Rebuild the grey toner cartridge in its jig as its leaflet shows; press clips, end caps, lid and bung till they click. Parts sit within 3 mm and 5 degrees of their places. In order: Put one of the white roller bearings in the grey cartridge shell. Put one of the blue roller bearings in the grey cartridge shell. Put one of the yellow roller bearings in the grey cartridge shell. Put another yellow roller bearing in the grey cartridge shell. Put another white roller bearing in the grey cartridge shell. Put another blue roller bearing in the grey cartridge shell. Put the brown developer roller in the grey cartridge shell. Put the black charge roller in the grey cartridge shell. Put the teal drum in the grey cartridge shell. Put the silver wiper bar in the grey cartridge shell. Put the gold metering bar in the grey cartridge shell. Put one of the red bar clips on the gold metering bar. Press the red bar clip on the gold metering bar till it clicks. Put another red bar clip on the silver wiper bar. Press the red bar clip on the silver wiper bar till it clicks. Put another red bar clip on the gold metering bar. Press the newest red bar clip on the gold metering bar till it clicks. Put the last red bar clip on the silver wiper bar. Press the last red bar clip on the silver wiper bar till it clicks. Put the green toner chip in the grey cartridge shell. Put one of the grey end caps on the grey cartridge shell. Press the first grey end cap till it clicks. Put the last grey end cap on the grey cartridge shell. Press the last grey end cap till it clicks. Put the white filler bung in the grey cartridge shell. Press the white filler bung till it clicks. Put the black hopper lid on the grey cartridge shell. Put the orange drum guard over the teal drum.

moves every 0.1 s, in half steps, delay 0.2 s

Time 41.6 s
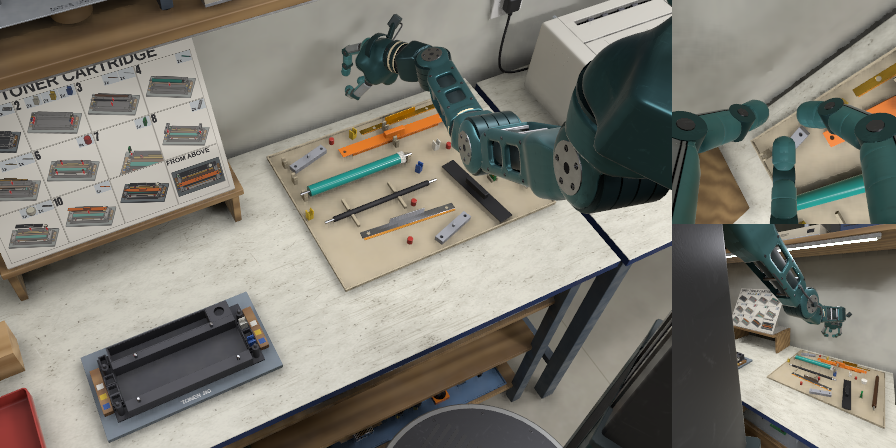C554 R518771543458582539560557444024t500478653i517510652m483510653e568714449

R500540500e500542500
R500540500e500542500
R500540500e500542500
R498542499e500542500
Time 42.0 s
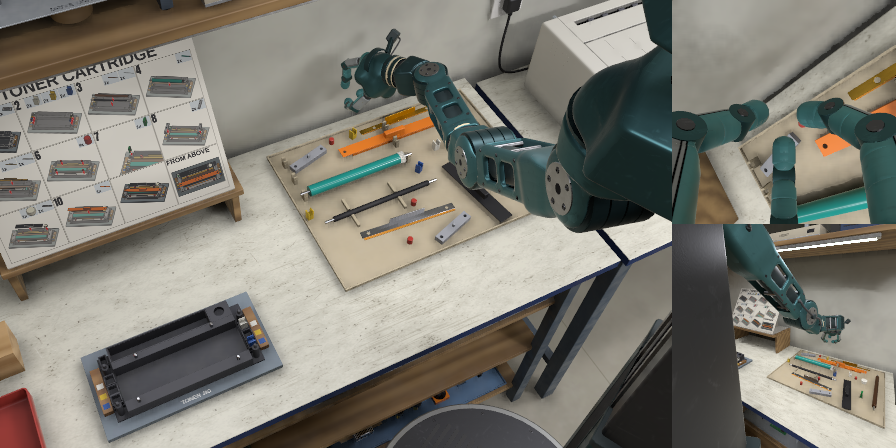C554 R518780543458582539560557444024t500478653i517510652m483510653e568723449

R498542499e500542500
R500542500e500542500
R500542500e502542501
R500542500e500542500
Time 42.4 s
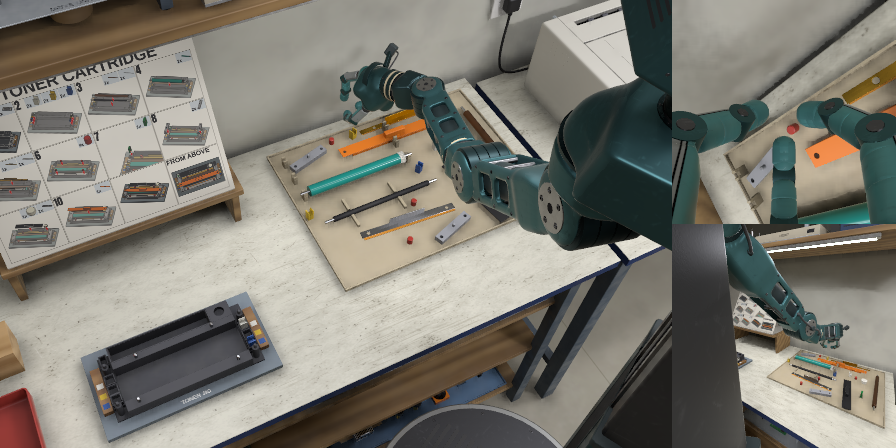C554 R518789543458582539560557444024t500478653i517510652m483510653e568732449

R500536500e501546498
R500524500e502542494
hold
hold
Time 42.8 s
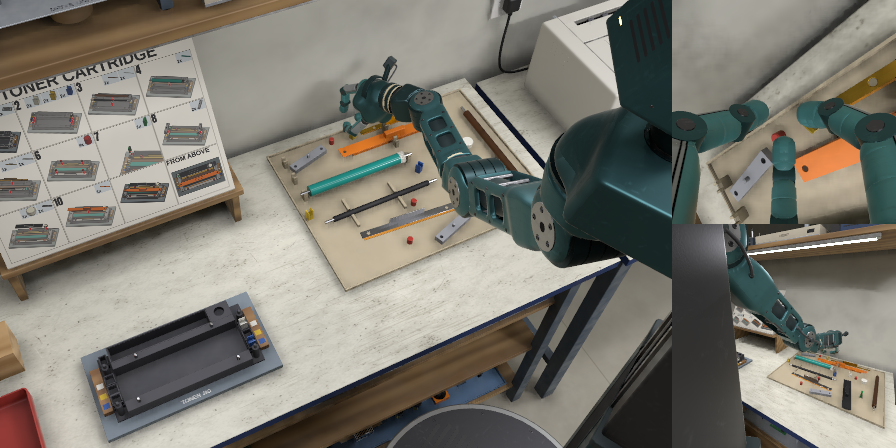C554 R518797543458582539560557444024t500478653i517510652m483510653e568741449

hold
hold
hold
Ri502501500m498501500
hold
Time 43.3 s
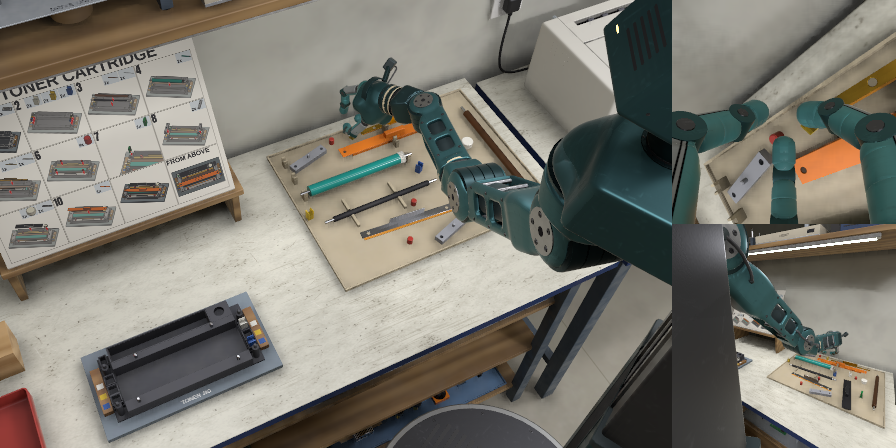C554 R518797543458582539560557444024t500478653i517510652m483510653e568744449

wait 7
R504506495500508500500
R507516493500516500500
R505526494500516500500
R501530498502510501500
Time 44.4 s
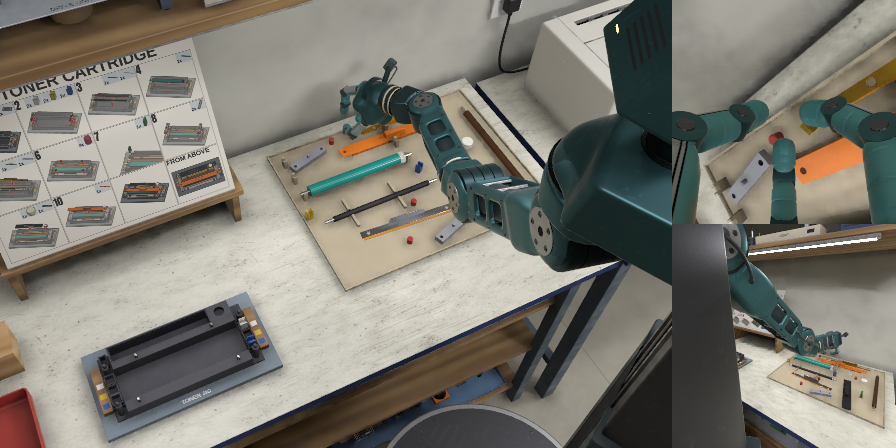C554 R518798543459582540559557443027t500478653i519511652m481511653e568745448

R501528498
R502518501500502500500
hold
R500502500
